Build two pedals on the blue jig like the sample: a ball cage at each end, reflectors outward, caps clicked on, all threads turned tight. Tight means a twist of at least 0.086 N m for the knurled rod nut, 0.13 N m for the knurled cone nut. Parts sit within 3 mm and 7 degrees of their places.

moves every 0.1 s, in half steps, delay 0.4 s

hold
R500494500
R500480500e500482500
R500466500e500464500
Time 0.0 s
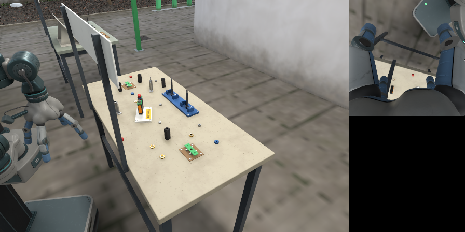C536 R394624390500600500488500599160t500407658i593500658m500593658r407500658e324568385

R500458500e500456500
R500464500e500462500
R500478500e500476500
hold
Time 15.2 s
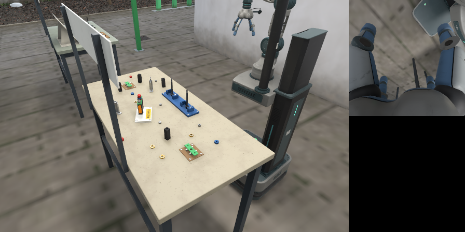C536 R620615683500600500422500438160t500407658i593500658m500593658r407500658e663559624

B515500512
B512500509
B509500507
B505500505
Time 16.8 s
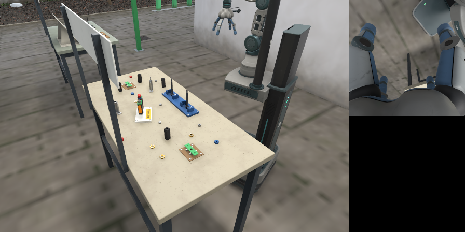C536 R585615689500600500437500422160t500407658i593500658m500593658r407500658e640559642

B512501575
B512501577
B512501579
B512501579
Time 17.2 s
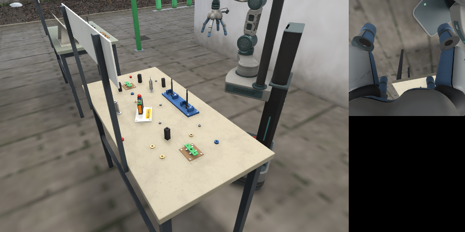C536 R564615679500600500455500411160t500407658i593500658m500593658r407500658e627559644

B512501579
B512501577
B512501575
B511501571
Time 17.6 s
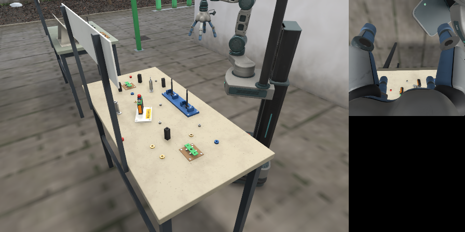C536 R541615663500600500478500403160t500407658i593500658m500593658r407500658e611559644

B510501567
B509501562
B509501556
B508501549
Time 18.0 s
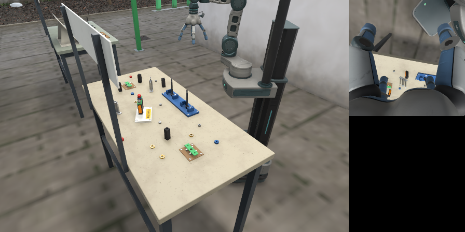C536 R522615639500600500504500400160t500407658i593500658m500593658r407500658e592559638

B506501542
B505501534
R501500501 B504501527
B503501518
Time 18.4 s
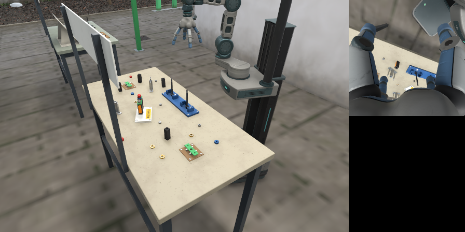C536 R514615622500600500520500402160t500407658i593500658m500593658r407500658e584559634

B501501510
R501500501
hold
hold
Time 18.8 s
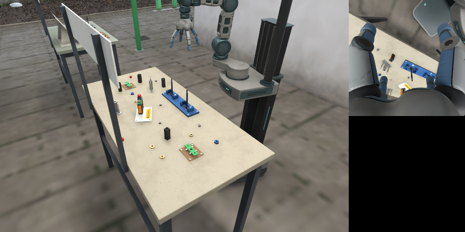C536 R510615612500600500529500404160t500407658i593500658m500593658r407500658e579559630

hold
Rt500512500i488500500m500488500r512500500 B500500500
hold
Rt500511500i489500500m500489500r511500500
Rt500510499i490500499m500490499r510500499
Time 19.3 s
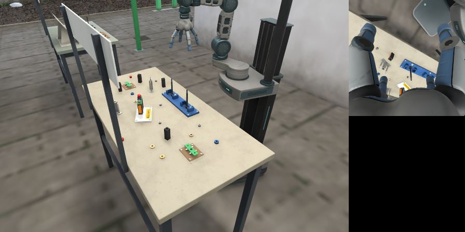C536 R510615611500600500530500405160t500407658i593500658m500593658r407500658e578559629

Rt500511500i490500500m500490500r510500500
Rt500511500i489500500m500489500r511500500
Rt500512500i489500500m500489500r511500500
Rt500511500i489500500m500489500r511500500 B501500506
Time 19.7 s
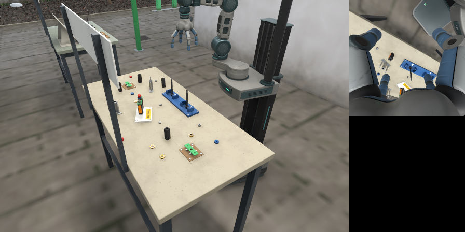C536 R510615611500600500530500405140t500421658i580500658m500580658r420500658e578559629

Rt500511500i489500500m500489500r511500500 B504500516
Rt500512500i489500500m500489500r511500500 B506500530
Rt500512500i489500500m500489500r511500500 B508500541
R500498497t500512500i489500500m500489500r511500500 B510500551
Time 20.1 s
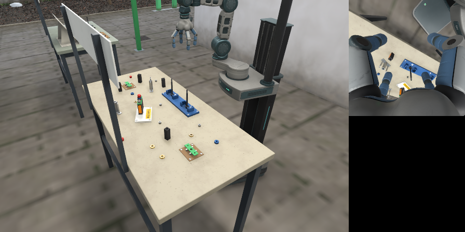C536 R510615611500600500530500405116t500434658i569500658m500569658r431500658e578559629

R500498497500498500500t500512500i488500500m500488500r512500500 B513501559
Rt500512500i488500500m500488500r512500500 B514501565
Rt500513500i487500500m500487500r513500500 B514501569
Rt500513500i487500500m500487500r513500500 B515501571
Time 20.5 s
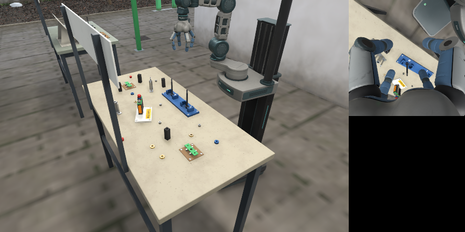C536 R507615599500600500540500408089t500448658i556500658m500556658r444500658e573559625

Rt500506499i487500499m500487499r513500499 B515501573
Rt500503499i496500499m500496499r504500499 B514501571
Rt500507498i491500497m500491497r509500497 B513501567
Rt500503500i496500500m500496500r504500500 B512501561
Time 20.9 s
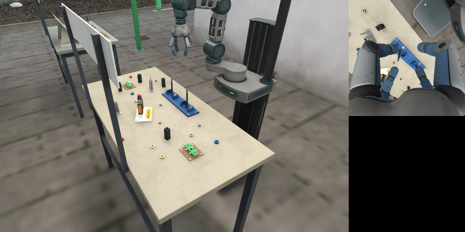C536 R504615574500600500559500419060t500463658i542500658m500542658r458500658e564559614

Rt500504498i490500497m500490497r510500497 B511501553
Rt500498501i500500501m500500501r500500501 B509501543
Rt500504499i494500498m500494498r506500498 B506501532
Rt500498502i502500502m500502502r498500502 B503500521
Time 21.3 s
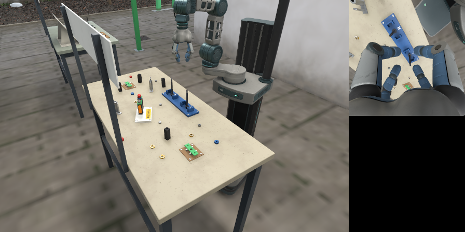C536 R506615548500600500575500434042t500471656i532500656m500532656r468500656e556559600

R500500503t500503499i494500498m500494498r506500498 B502500508
R499500501500502500500t500497501i503500502m500503502r497500502 B506500493
R499502501 B514500475
B524499455
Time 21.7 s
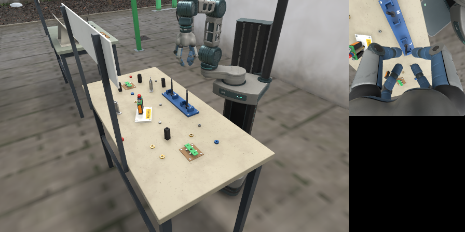C536 R510615534500600500583500444035t500473656i527500656m500527656r473500656e553559591

R497502500 B531499439
B535498432
B535498431
B532498437
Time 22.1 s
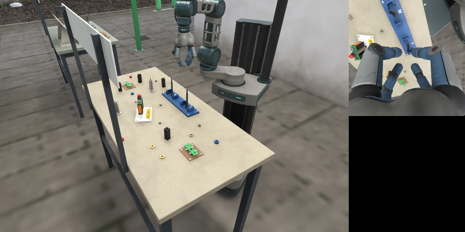C536 R504615534500600500579500439039t500471657i529500657m500529657r471500657e549559588

B526498449
B518499465
B508499485
R501498499
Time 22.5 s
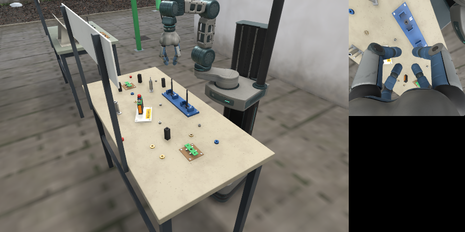C536 R485615541500600500566500425040t500471657i529500658m500529658r471500658e540559585

hold
hold
R500500500
hold
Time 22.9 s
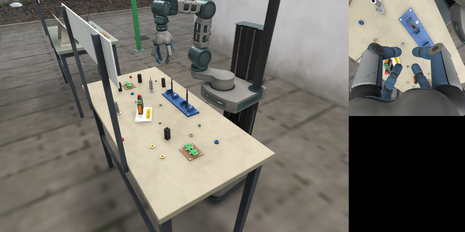C536 R479615545500600500561500421040t500471657i529500658m500529658r471500658e537559585

hold
hold
R487508498e513504473 B500500500
R476520498e516506454
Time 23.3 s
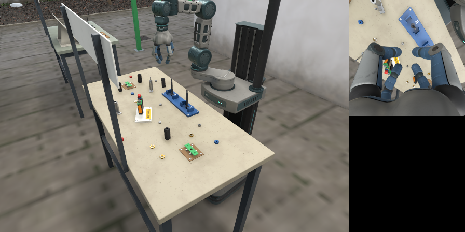C536 R480615545500600500561500421040t500471657i529500658m500529658r471500658e537559585

R461536494e494502456
R443548499
R425566500
R415578496
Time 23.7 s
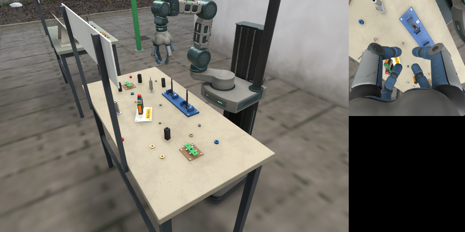C536 R477618544500600500561500421040t500471657i529500658m500529658r471500658e539559580

R412582496
R414582497
R414584497
R417586494
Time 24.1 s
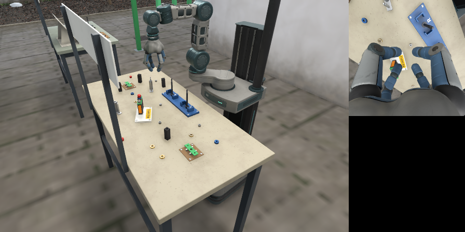C536 R462631544501600500561499421040t500471657i529500658m500529658r470500658e528559573

R424584496
R434580497
R448570498
R462558498
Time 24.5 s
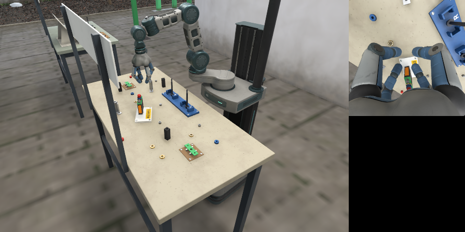C536 R446646543501600500561499421040t500471657i529500658m500529658r470500658e514561567

R479542498
R490526498
R497512500
hold
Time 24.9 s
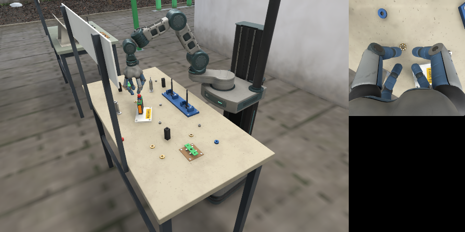C536 R434662543501600500561499421040t500471657i529500658m500529658r470500658e497567563

hold
R500500500
R500502500
R500514500
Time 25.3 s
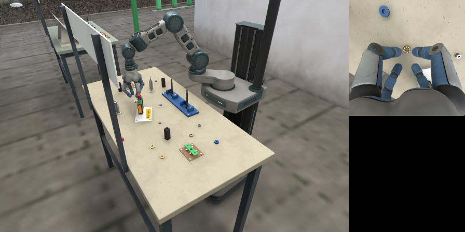C536 R432667543500600500561500421040t500471657i529500658m500529658r470500658e493570561

R500528500
R500540500
R499548501
R499540501
R500526500
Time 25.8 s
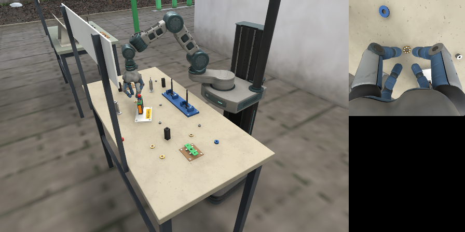C536 R432669543500600500561500421040t500471657i529500658m500529658r470500658e493570561

R503512500
hold
R500500500
hold
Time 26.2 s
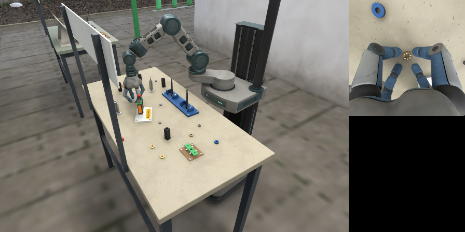C536 R431678543500600500561500421040t500471657i529500658m500529658r470500658e489573560

hold
R500502500
R500504500
R500504500
R500500500
hold
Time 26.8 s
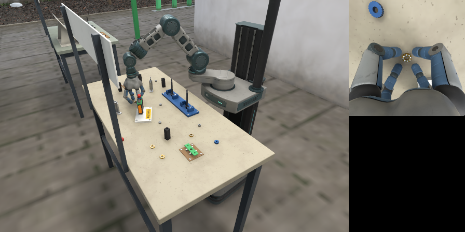C536 R432679543500600500561500421040t500471657i529500658m500529658r470500658e489573560

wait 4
R500498500
R500496500
hold
hold
hold
Rt500511500i488500500m500488500r512500500
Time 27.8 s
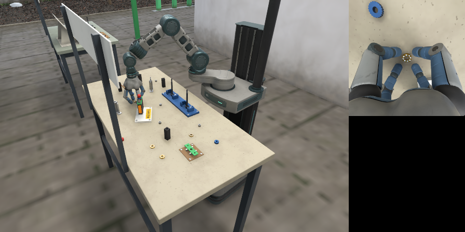C536 R432679543500600500561500421040t500471657i529500658m500529658r470500658e489573560

hold
Rt500512500i488500500m500488500r512500500
Rt500503498i494500497m500494497r506500497
Rt500503500i496500500m500496500r504500500
Rt500504498i492500496m500492496r508500496
Rt500505499i492500497r508500497
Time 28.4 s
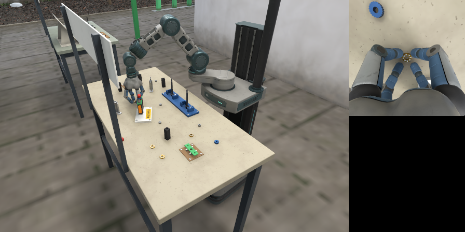C536 R431679543500600500561500421025t500478658i522500658m500522658r478500658e489573560

Rt500504498
Rt500503499i495500498m500495498r505500498
Rt500503499i495500498m500495498r505500498
Ri494500497m500494497r506500497
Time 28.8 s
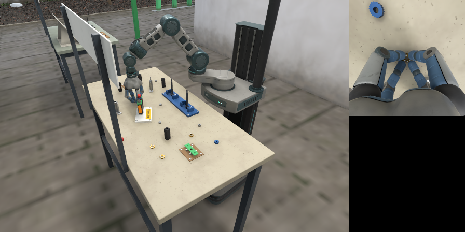C536 R431679543500600500561500421015t500483657i517500657m500516657r483500657e489573560

Rt500503498i493500496m500493496r507500496
Rt500504498i492500496m500492496r508500496
R500502500i491500495m500491495r509500495
Rt500505497i489500494m500490494r511500494
R501494501t500506497i488500494m500489494r512500494
R501480501i487500493m500487493r513500493
R515460505t500507496i486500492m500486492r514500492
R538440508t500508495i485500491m500485491r515500491
R563426514i484500490r516500490
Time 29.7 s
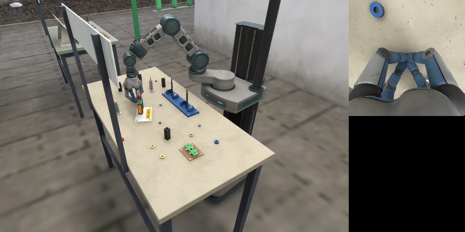C536 R431678543500600500561500421005t500487655i512500655m500512655r488500655e489573560

R582422518m500484491
R590422521
R596424521
R600428523500502497500
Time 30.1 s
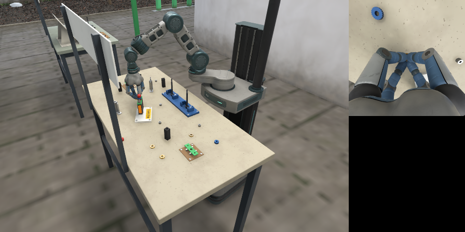C536 R437669544500600500561500421005t500487655i512500655m500512655r488500655e500566564

R603432523
R601436524
R597442523
R589450520
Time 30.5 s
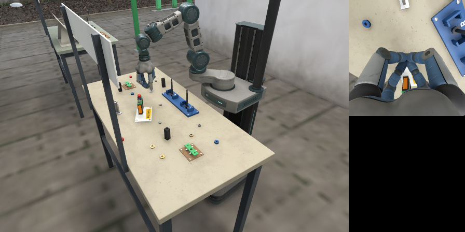C536 R454654548499600500561501421005t500487655i512500655m500512655r488500655e517560570

R575462517
R556476512
R535490508
R520500503
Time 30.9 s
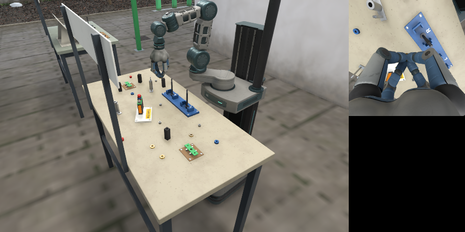C536 R475640553499600500560501420005t500487655i512500655m500512655r488500655e541560581

hold
R503500500
hold
hold
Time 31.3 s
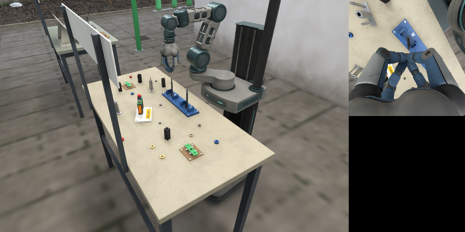C536 R488634556499600500560500420005t500487655i512500655m500512655r488500655e553564587

R500504500500510500500
R500510500500522500500
R500514500500542500500
R499516501500560500500
R499516501500570500500e502502490
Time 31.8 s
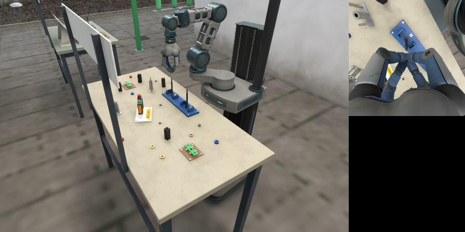C536 R489635556500600500560500420005t500487655i512500655m500512655r488500655e554564588

R500516500500574500500
R500514500500566500500
R500512500500552500500
R500510500500534500500
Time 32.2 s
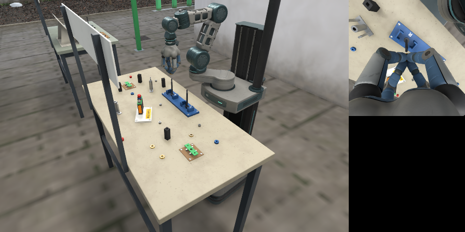C536 R489637556500600500534500406005t500487655i512500655m500512655r488500655e554565586

R500510500500520500500
R500506500500510500500
R500502500
R500500500
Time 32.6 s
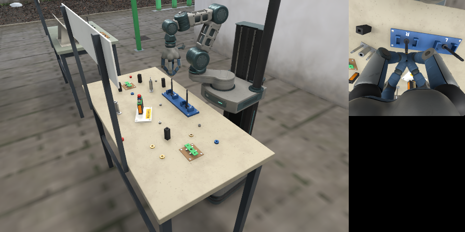C536 R489641556500600500484500401005t500487655i512500655m500512655r488500655e555565583

hold
R500502500
R500510500
R500518503
